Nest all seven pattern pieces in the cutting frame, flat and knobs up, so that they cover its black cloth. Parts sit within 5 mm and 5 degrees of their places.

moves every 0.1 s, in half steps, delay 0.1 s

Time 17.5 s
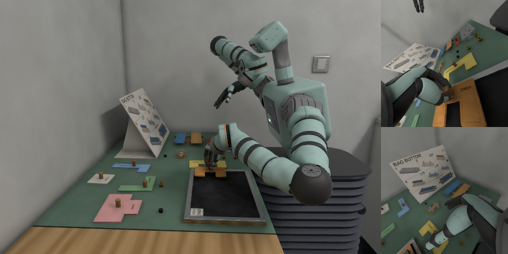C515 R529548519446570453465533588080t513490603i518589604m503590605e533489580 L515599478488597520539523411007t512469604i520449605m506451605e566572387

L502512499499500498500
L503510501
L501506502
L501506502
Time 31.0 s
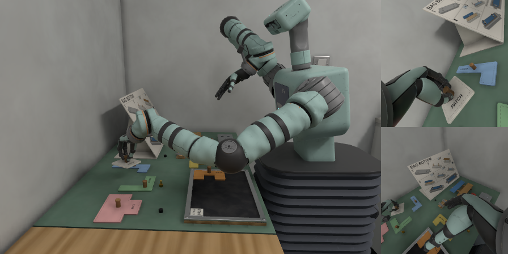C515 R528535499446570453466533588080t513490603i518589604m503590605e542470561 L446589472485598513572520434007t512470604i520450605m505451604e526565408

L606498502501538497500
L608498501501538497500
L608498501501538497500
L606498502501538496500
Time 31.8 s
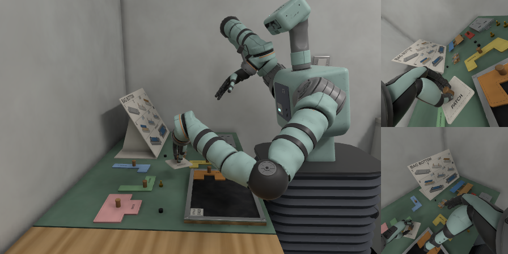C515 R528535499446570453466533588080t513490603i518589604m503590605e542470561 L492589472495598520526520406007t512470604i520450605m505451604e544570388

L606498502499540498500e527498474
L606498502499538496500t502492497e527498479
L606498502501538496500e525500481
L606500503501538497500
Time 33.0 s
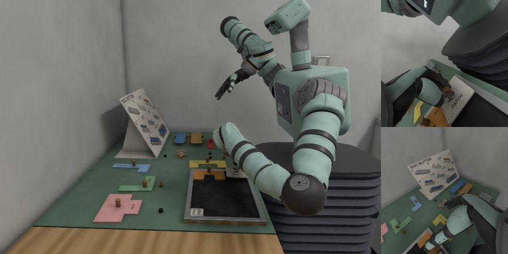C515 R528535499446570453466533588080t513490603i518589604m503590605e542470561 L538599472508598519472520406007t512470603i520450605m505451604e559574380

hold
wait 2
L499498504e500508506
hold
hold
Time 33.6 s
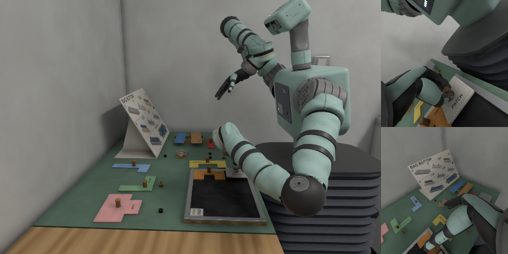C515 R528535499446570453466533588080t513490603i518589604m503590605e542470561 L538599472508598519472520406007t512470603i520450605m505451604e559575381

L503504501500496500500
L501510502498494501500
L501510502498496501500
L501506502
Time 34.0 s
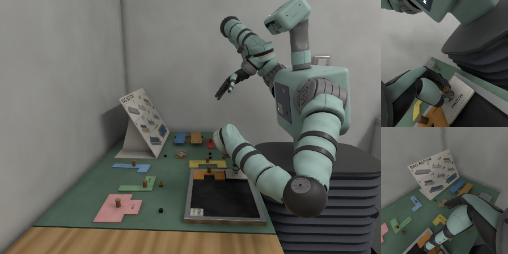C515 R528535499446570453466533588080t513490603i518589604m503590605e542470561 L538601472507598518475520405007t512470603i520450605m505451604e560576381

L501502502
L499500503
L496500501
L496500501
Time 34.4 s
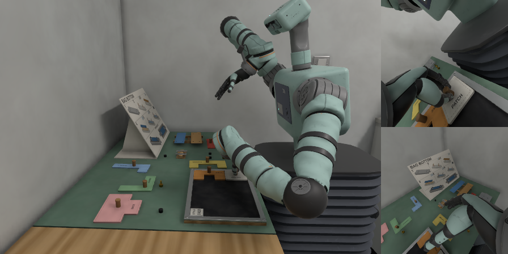C515 R528535499446570453466533588080t513490603i518589604m503590605e542470561 L537602472507598518475520405007t512470603i520450605m505451604e560576381

L503502501
L505504503
L504500507
L505498509t501494499i499505499m500502500
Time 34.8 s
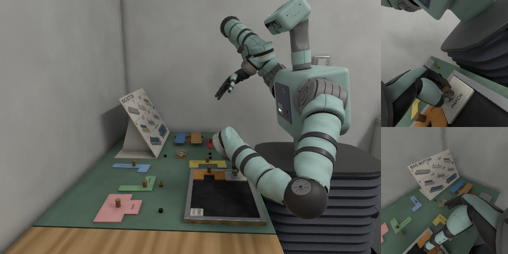C515 R528535499446570453466533588080t513490603i518589604m503590605e542470561 L537603473507598519475520405007t512470603i520450605m505452604e560577381

Lt500498500i500502500m500501500
Lt500501500i500499500m500499500
Lt500501500m500498500
Lt500502500i500498500m500497500
L501498502t500502500i500497500m500497500
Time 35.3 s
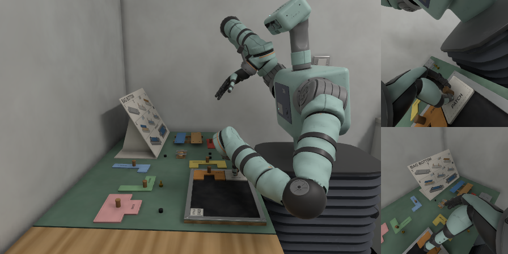C515 R528535499446570453466533588080t513490603i518589604m503590605e542470561 L538603473507598518475520405010t512472604i520449605m505450604e560577382

Lt500506500i500493500m500493500
Lt501507500m500493500
Li500495500m500494501
hold
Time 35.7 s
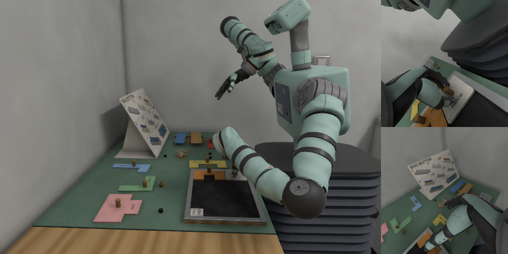C515 R528535499446570453466533588080t513490603i518589604m503590605e542470561 L537603473507598518475520405023t513479604i520442605m505443605e560577382

Lt500502501
Lm500499500
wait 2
L495468504500496500500
L483442506500492500500
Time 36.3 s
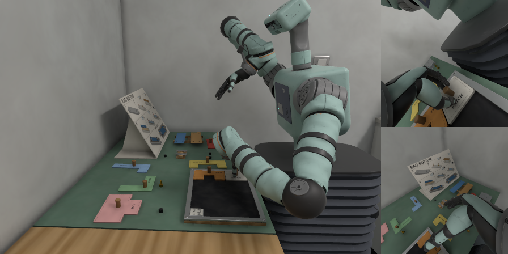C515 R528535499446570453466533588080t513490603i518589604m503590605e542470561 L537600474507598519476520405026t513480605i520441605m505441605e559576381

L454446513500482500500
L425460522500470500500e461494521
L413478524501464502500
L411494524501462502500
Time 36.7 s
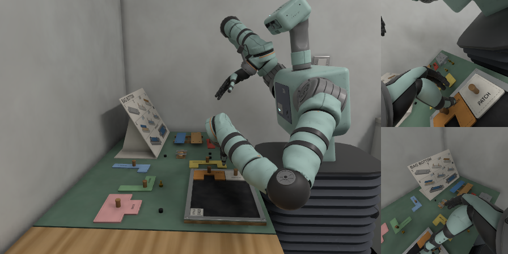C515 R528535499446570453466533588080t513490603i518589604m503590605e542470561 L522591477503598519495520402027t513480605i520441605m505441605e550573385

L413500524501462502500
L416500525501462502500
L419498524501462502500e476516537
L421498523501460502500
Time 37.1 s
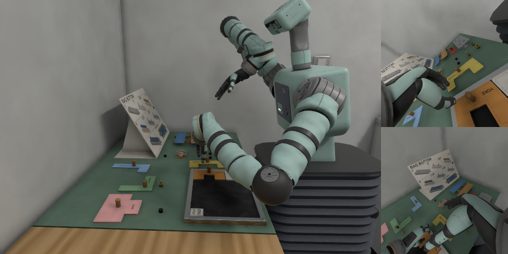C515 R528535499446570453466533588080t513490603i518589604m503590605e542470561 L503592483498598520523520405027t513480605i520441605m505441605e544574392

L423500523501460504500
L427500521499460504500
L431500520499460503500
L433500522501462502500
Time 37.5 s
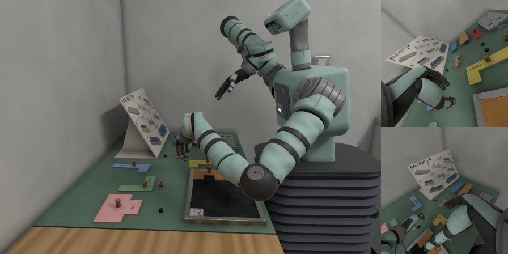C515 R528535499446570453466533588080t513490603i518589604m503590605e542470561 L486592487492598518550520416027t513480605i520441605m505441605e538576401

L437500520501462502500
L439500520499460503500e483512552
L441500519499460503500e484512556
L445500518499462503500
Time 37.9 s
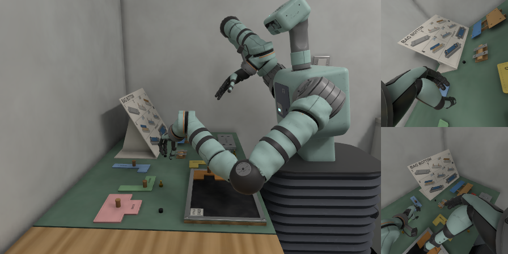C515 R528535499446570453466533588080t513490603i518589604m503590605e542470561 L471593491487598516572520434027t513480605i520441605m505441605e534577412

L449500519499462504500
L451500518499460503500
L453500517499460503500
L455500517499462503500
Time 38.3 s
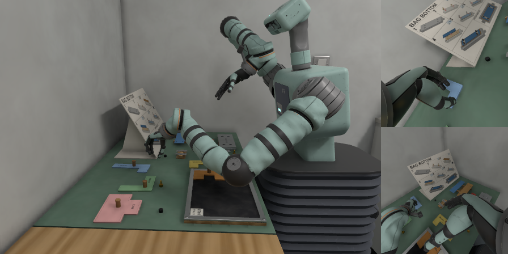C515 R528535499446570453466533588080t513490603i518589604m503590605e542470561 L460593495482598511588521457027t513480605i520441605m505441605e530578424

L459500515499462503500
L463498514499462503500
L464500514499462503500
L469500514499460503500e482476554
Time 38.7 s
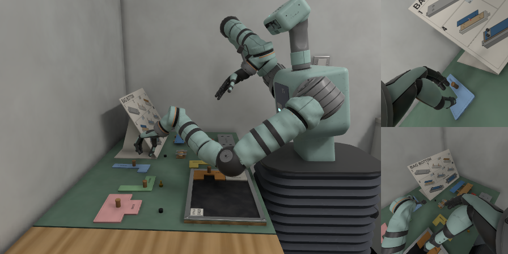C515 R528535499446570453466533588080t513490603i518589604m503590605e542470561 L450593498480598505596521484027t513480605i520441605m505441605e528575437

L471500514498460501500e478466549
L472498511496462501500e484466554
L476498510499462503500e490468560
L480500511499464503500
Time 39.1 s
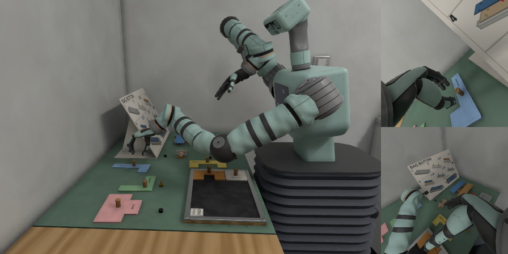C515 R528535499446570453466533588080t513490603i518589604m503590605e542470561 L443594501479598498597521513027t513480605i520441605m505441605e524568448

L486500509498468501500
L491498505498474501500
L497498503498486501500
hold
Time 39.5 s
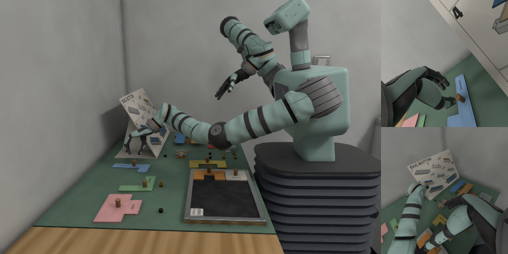C515 R528535499446570453466533588080t513490603i518589604m503590605e542470561 L440594502480598493593521530027t513480605i520441605m505441605e524563458

hold
hold
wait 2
L503496497
hold
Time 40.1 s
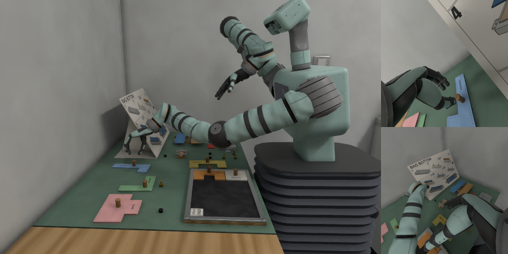C515 R528535499446570453466533588080t513490603i518589604m503590605e542470561 L441594502479598493593522530027t513480605i520441605m505441605e524563458

L501498497
hold
hold
L502512499
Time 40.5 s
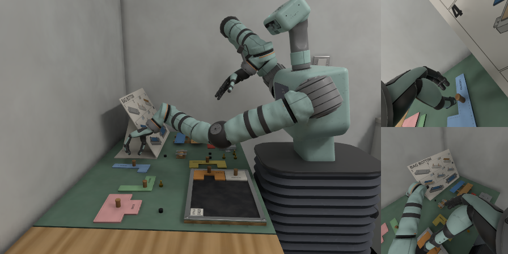C515 R528535499446570453466533588080t513490603i518589604m503590605e542470561 L440594502479598493593522530027t513480605i520441605m505441605e524563458

L502530499501500502500
L501534497
L501530497
L502524499
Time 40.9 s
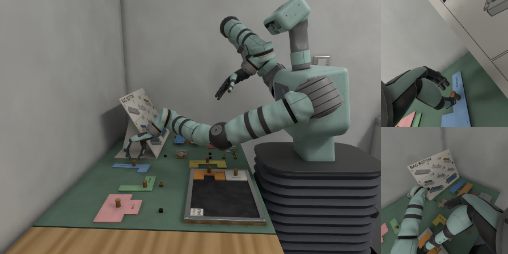C515 R528535499446570453466533588080t513490603i518589604m503590605e542470561 L440601502479597493593522530027t513480605i520441605m505441605e524564458

L502516499
L502506499
hold
hold
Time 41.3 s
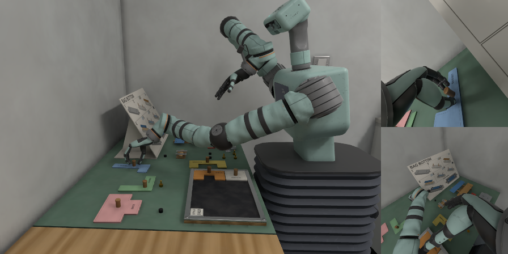C515 R528535499446570453466533588080t513490603i518589604m503590605e542470561 L440604502479597493593522530027t513480605i520441605m505441605e525565459

Lt500496500i500503500m500502500
Lt500494500i500505500m500505500
Lt500494500
Lt500495500i500505500m500505500
Lt500495500i500505500m500505500
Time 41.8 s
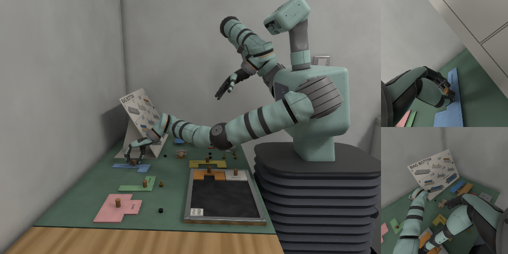C515 R528535499446570453466533588080t513490603i518589604m503590605e542470561 L440604502479597493593522530016t513475605i520446605m505446605e525565459

Lt500495500i500505500m500505500
Lt500494500i500505500m500505500
Lt500499500i500501500m500505500
Lt500497499i500502500m500501500
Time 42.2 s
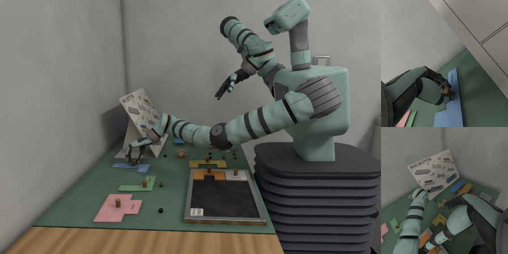C515 R528535499446570453466533588080t513490603i518589604m503590605e542470561 L440604502479597493593522530009t513472605i520450606m505451606e525565459

Lt500493497i499504498m500502498
Lt501488496i499506498m500503498
Lt501490497i499505498m500503498
L504494499
L504482499502500499500
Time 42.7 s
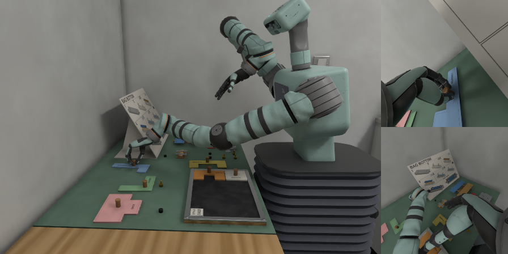C515 R528535499446570453466533588080t513490603i518589604m503590605e542470561 L440604502479597493593522530007t513470604i520450605m505451605e525565459

L502468499503500497500
L502454499503500495500
L503450497501500496500
L504468499t501491497m500504498
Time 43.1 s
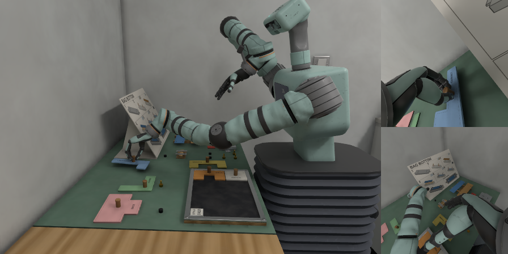C515 R528535499446570453466533588080t513490603i518589604m503590605e542470561 L440597502481598495593519530007t513470605i520450605m505451605e524563458

L502488499499500498500t501490497i499505498
hold
hold
L511478494500508500500
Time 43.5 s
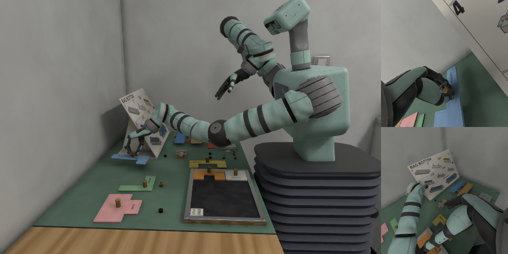C515 R528535499446570453466533588080t513490603i518589604m503590605e542470561 L440595502483598495594518530007t513470605i520451605m505451605e523562459

L522462489500518500500t501489497e498518461
L529472484500526500500i499506498e501530445
L534488481500534500500t502489496e505536437
L538496479500538500500m500505498e506530429
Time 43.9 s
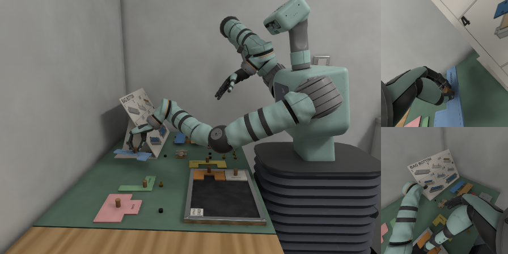C515 R528535499446570453466533588080t513490603i518589604m503590605e542470561 L444590500482598497597518515007t513470605i520451605m505451605e524569447

L538496479500538500500e507522430
L538498479499536498500e509520436
L538500481499538498500
L536498482499538498500
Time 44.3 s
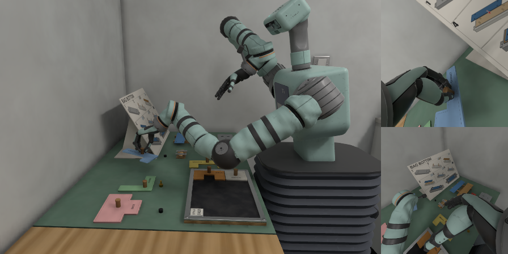C515 R528535499446570453466533588080t513490603i518589604m503590605e542470561 L452590495482598502597519487006t513470604i521451605m506451605e526574433

L536496482499538498500
L538498481501538497500
L538498479501538497500
L536498480499538498500
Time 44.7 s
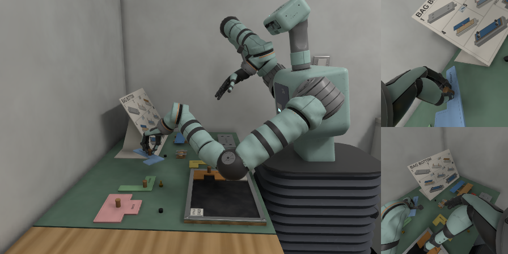C515 R528535499446570453466533588080t513490603i518589604m503590605e542470561 L460590491484598507590518460006t513470604i521451605m506451605e529576420

L536498482500538500500
L536498482500538500500
L536496482499538498500
L536496482499536498500
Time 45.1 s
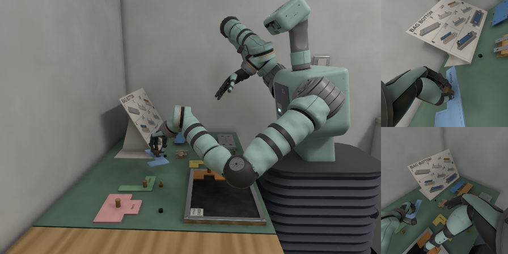C515 R528535499446570453466533588080t513490603i518589604m503590605e542470561 L468590487486598511575518436006t513470604i521451605m506451605e532575410

L536498482499536498500
L536498482499538498500
L536498482499538498500
L536498482502538499500
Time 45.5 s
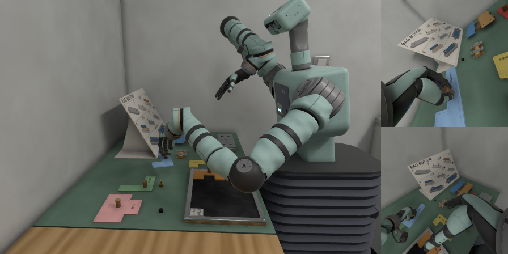C515 R528535499446570453466533588080t513490603i518589604m503590605e542470561 L476590483490599513554517418006t513470604i521451605m506451605e534573402

L536496482500538500500
L537496484499538498500
L536498482499538498500
L534498483499538498500
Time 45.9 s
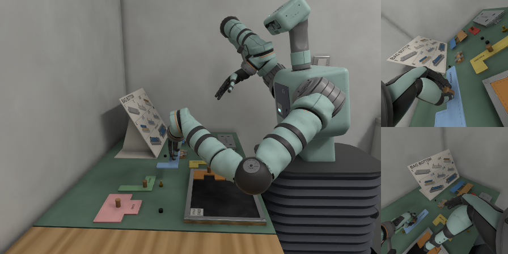C515 R528535499446570453466533588080t513490603i518589604m503590605e542470561 L483590480494599516528517406006t513470604i521451605m506451605e536571397

L537498484499538498500
L537496484500538500500
L536496482500538500500
L537498484499538498500
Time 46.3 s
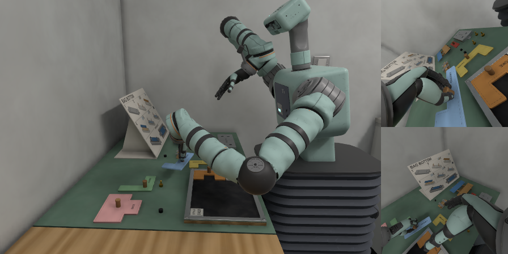C515 R528535499446570453466533588080t513490603i518589604m503590605e542470561 L491590475498599517500517401006t513470604i521451605m506451605e537569394

L535498485499538498500
L534498483499538498500
L537498484498538501500
L537498484498538501500
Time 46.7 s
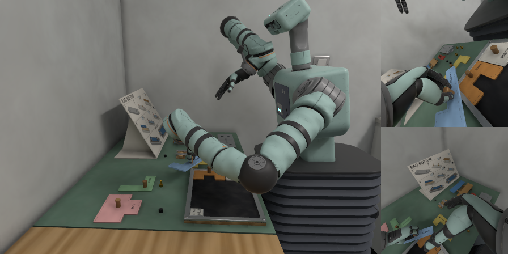C515 R528535499446570453466533588080t513490603i518589604m503590605e542470561 L499590472503599516472516405006t513470604i521451605m506451605e537567392

L537498484499538498500
L535496485499536498500e495494504
L535496485498536501500
L537498484498538501500
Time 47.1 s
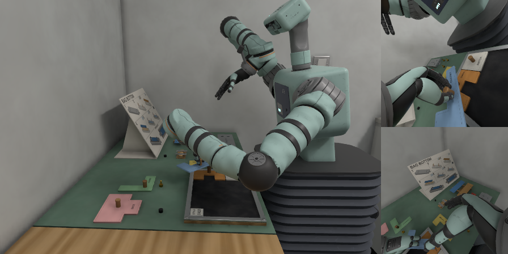C515 R528535499446570453466533588080t513490603i518589604m503590605e542470561 L507590468507599514447516417006t513470604i521451605m506451605e537565392

L537498484499538498500
L535496485499538498500e489478497
L535498485498538501500
L537498484500538500500
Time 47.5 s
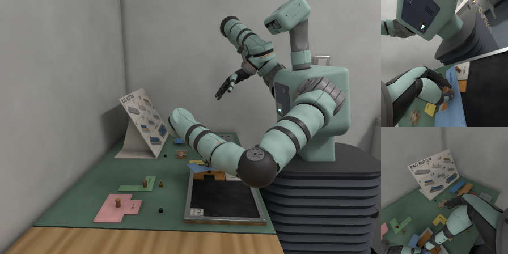C515 R528535499446570453466533588080t513490603i518589604m503590605e542470561 L514590464510599511425515436006t513470604i521451605m506451605e535561391

L537498484499536498500
L536508486498534501500
L532520488498532501500
L521534493499522498500
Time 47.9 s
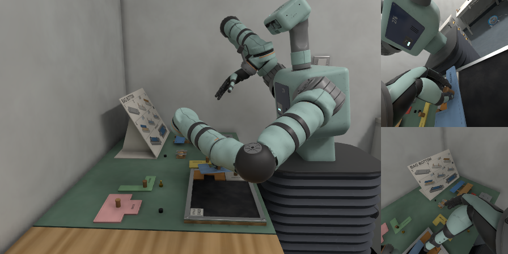C515 R528535499446570453466533588080t513490603i518589604m503590605e542470561 L522592460512599508410515458006t513470604i521451605m506451605e535560391

L511538496499510498500
L506524498500504500500
L503506501
hold
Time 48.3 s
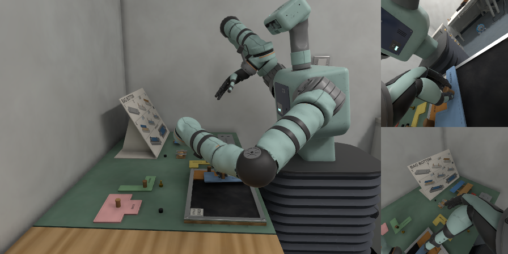C515 R528535499446570453466533588080t513490603i518589604m503590605e542470561 L524599459514599507407515465006t513470604i521451605m506451605e536563392

hold
hold
hold
L501496504
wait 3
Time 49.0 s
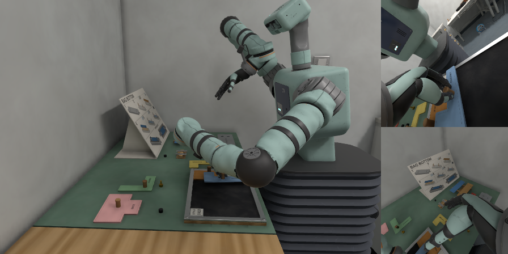C515 R528535499446570453466533588080t513490603i518589604m503590605e542470561 L524599459514599507407515465006t513470604i521451605m506451605e535563392

L501504502499504504500
L501510502500508506500
L500510500
L502506499501502502500
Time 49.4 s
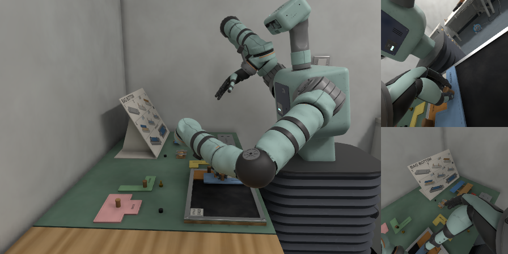C515 R528535499446570453466533588080t513490603i518589604m503590605e542470561 L523601459512599506406513469006t513470604i521451605m506451605e535564393

L504502501
L507500502
L507500502
L504500501
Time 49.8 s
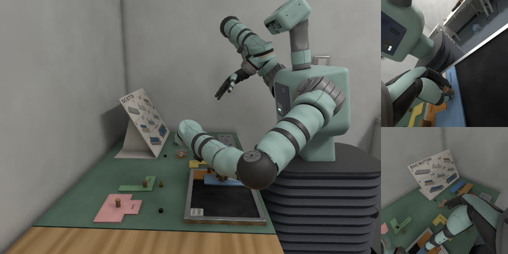C515 R528535499446570453466533588080t513490603i518589604m503590605e542470561 L524602459511599507406513469006t513470604i521451605m506451605e536565392

L503502501
L499502503
L499500504
L501500508t500492498i499504499m500503499
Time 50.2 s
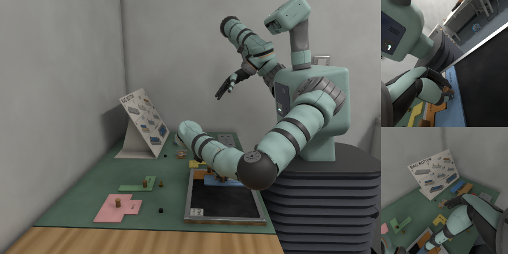C515 R528535499446570453466533588080t513490603i518589604m503590605e542470561 L524602459511599507406513469006t514470604i521451605m506451605e536565393

Lt500497500i499501500m500501500
Lt500501500i500499500m500499500
Lt500501500i500499500m500499500
L503498501t500502500i500499500m500498500
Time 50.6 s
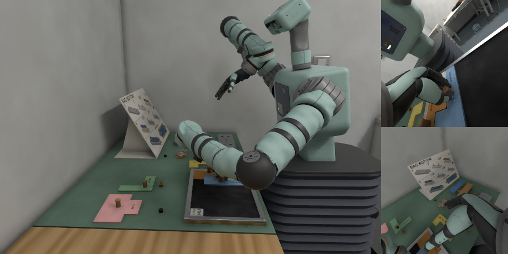C515 R528535499446570453466533588080t513490603i518589604m503590605e542470561 L524603460511599507406513469009t513471605i521449605m506450605e536566393

Lt500502500i500498500m500497500
Lt500506500i500494500m500494500
Lt500508499i500492499m500492500
Lt500507500i499494500
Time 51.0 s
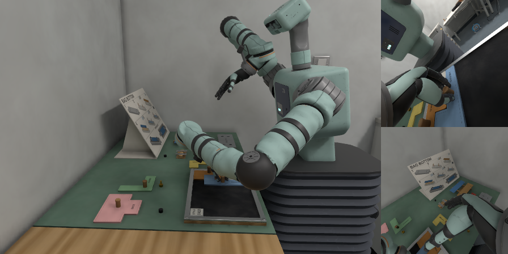C515 R528535499446570453466533588080t513490603i518589604m503590605e542470561 L524603460511599507406513469019t513476605i521444605m506444605e536566393

hold
hold
hold
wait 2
R495474518 L503476501
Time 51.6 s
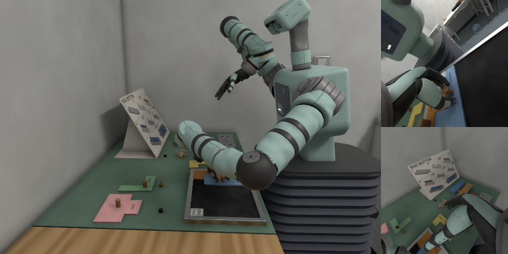C515 R528535499446570453466533588080t513490603i518589604m503590605e542470561 L524603460511599507406513469027t513480605i520441605m506441605e536566393

R486448534 L503456501
R480430549 L501446504
R476420556 L501444504e484472497
R474416557 L503452501
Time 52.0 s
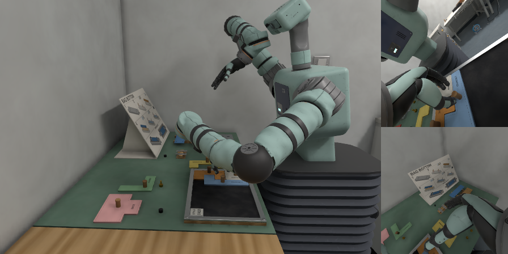C515 R523521508446570453466533588080t513490603i518589604m503590605e551468577 L524592460511599507406512469027t513480605i520441605m506441605e533559392

R474414555 L502462499
R474414555 L502478499
R474416557 L503492501
R472422557
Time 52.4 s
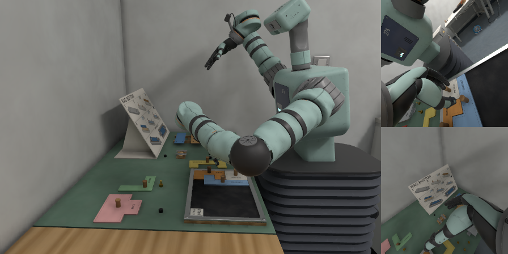C515 R517502521446570453466533588080t513490603i518589604m503590605e562468592 L524587460511599507406512469027t513480605i520441605m506441605e532556391

R472436555
R480476542
R489512525
R495516510
